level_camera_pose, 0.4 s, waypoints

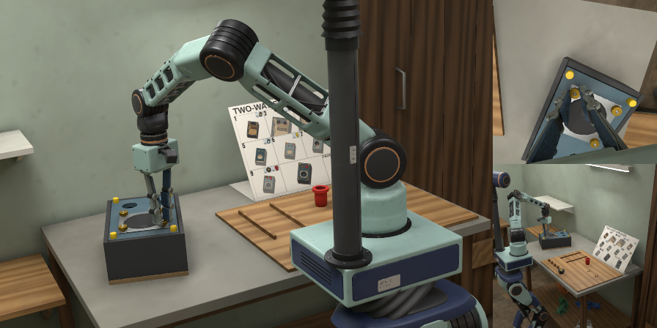R -248 653 1660, -1 100 -1, -67 -1 -75, 19. Base. Camera 796, -2 31 95, 100 7 0
R438663665499600499433499425019 B500500500

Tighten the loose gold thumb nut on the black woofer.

R438663665499600500433499426035
